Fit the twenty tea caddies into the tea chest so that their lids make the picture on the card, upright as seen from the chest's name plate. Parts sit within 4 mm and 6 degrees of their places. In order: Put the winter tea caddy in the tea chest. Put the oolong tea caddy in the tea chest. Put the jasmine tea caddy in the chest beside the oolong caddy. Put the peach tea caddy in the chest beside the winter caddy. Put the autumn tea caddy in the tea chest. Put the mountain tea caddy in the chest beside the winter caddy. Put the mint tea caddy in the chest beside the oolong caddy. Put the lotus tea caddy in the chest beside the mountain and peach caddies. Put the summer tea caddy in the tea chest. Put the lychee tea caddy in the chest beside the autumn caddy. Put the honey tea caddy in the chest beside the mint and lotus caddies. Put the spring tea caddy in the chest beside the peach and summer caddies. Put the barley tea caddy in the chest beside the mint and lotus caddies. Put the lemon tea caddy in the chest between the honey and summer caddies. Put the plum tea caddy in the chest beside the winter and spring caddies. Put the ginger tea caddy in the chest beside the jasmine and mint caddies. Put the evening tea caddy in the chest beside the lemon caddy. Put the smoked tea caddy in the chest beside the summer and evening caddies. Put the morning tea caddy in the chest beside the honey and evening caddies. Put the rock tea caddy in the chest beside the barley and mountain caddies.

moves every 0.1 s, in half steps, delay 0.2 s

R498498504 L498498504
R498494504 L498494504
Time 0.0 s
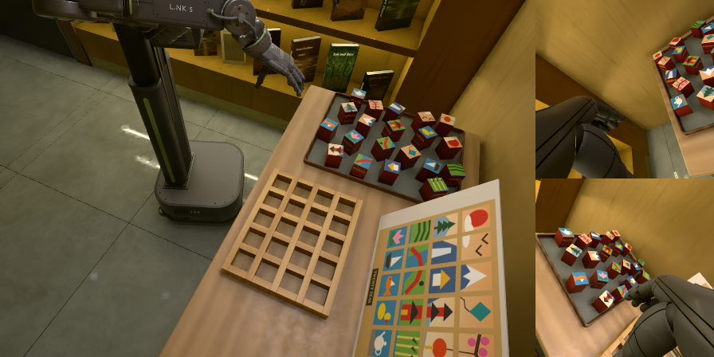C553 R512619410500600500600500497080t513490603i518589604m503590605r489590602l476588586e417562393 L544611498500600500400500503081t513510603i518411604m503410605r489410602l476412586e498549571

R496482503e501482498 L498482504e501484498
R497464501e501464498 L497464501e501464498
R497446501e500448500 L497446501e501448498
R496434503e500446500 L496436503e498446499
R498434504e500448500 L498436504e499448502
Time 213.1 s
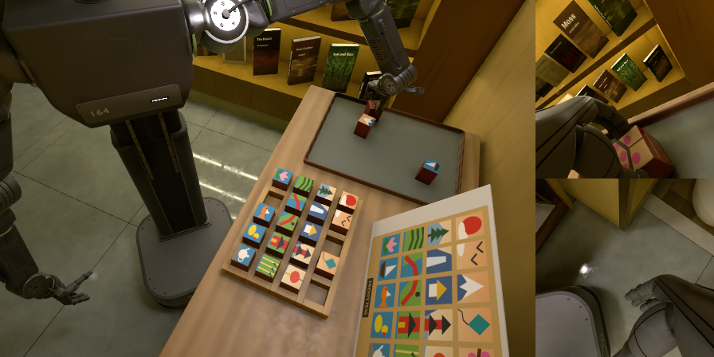C553 R366762330548561563475578443080t513490603i518589604m503590605r489590602l476588586e354648344 L599670456500600500498500400042t512489605i520435606m505435606r492467556l482467550e547573445

L497420501t501482496i499509498m500508497
L496402498t501481496i499511498m500511497r500500498l500500498
L491410486500510500500r500500498l500500498
L484434466500522500500r500500498e475448514
L472464435500544500500r500500498l500500498e481454506
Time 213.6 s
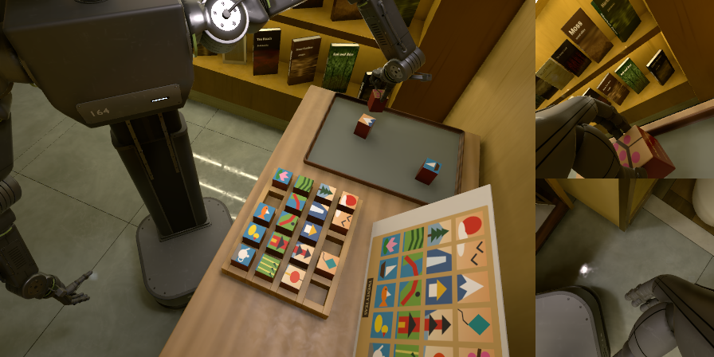C553 R366762330548561563475578443080t513490603i518589604m503590605r489590602l476588586e354648344 L599656456500600500497500400039t512487604i520435605m505435605r492466552l482467547e543566449

L459484403500564500500
L448496377500580500500r500500498l500499498
L443500362500590500500
L439500356497596501500
L438500353497598501500r499499499l500499499
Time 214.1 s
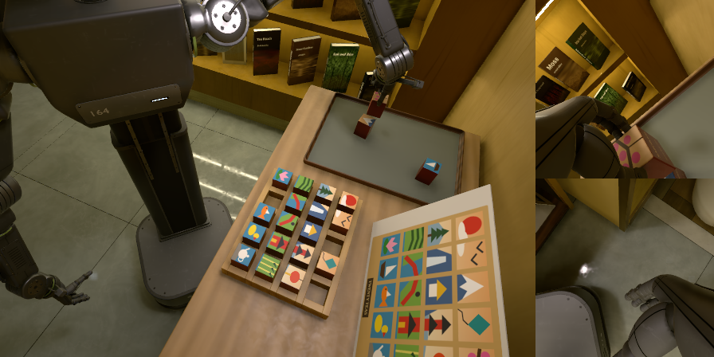C553 R366762330548561563475578443080t513490603i518589604m503590605r489590602l476588586e354648344 L592650438500600501457501409039t513487604i520436605m505436605r492467549l482466544e538556452

L438500353497598501500
L438500353499598502500
L438500353499598502500r500499499
L438500353499598502500
L438500353497598501500
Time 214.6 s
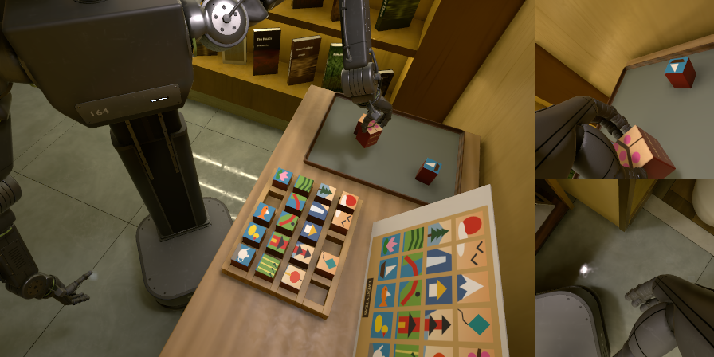C553 R366762330548561563475578443080t513490603i518589604m503590605r489590602l476588586e354648344 L579650406500600501408501462039t513487604i520436605m505436605r491466548l482465543e539555450

L438500353497598501500
L438500353497598501500
L439500351497598501500
L439500351497598501500
L441500352497600501500
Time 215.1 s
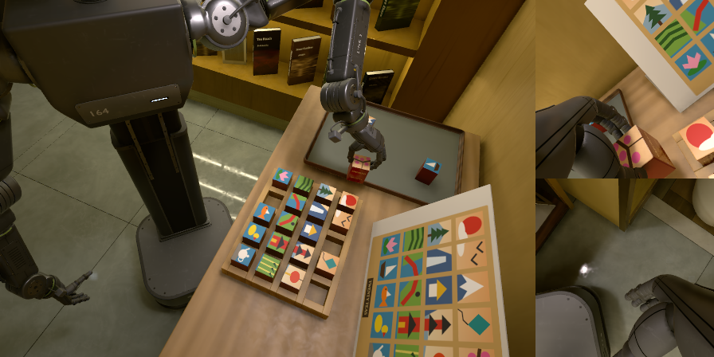C553 R366762330548561563475578443080t513490603i518589604m503590605r489590602l476588586e354648344 L566650374500600501406500534039t513487604i520436605m505436605r492465548l482465543e545561444

L440500354497600501500
L440498354497598501500
L440498354497598501500
L441498352497598501500
L441498352497598501500e511616383
